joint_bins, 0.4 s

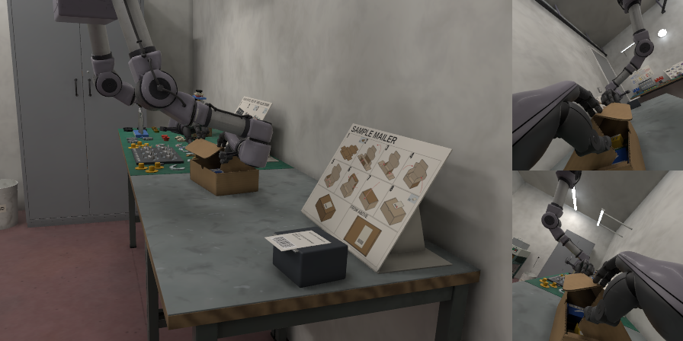R joints 9 11 65 100 -92 -97, 380 -102 144, -7 79 -61, 15 61 78, 45, tips 15 17 124, 23 76 125, 5 78 125, -11 40 66, -27 38 59. L joints 3 14 71 104 -87 -96, 369 119 144, 1 -79 -61, -21 59 -78, 44, tips 15 -17 124, 23 -75 125, 5 -77 125, -11 -40 66, -27 -37 59. Torso joints 678. Base. Camera -159 -1442 420, 43 87 -23, 90 -44 3

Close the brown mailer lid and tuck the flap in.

128 128 127 129 129 129 124 128 126 128 128 130 128 128 129 128 128 128 128 128 128 128 128 128 130 125 129 131 115 128 128 128 128 128 128 128 128 128 128 128 128 128 128 128 128 128 128 128
